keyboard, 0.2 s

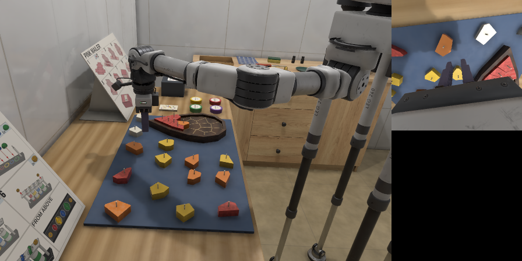R -143 444 849, 1 100 1, -12 -1 99, 21. Base. Camera 531, 2 47 88, 100 -5 0

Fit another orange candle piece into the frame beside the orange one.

> a21 f10 s19 e4
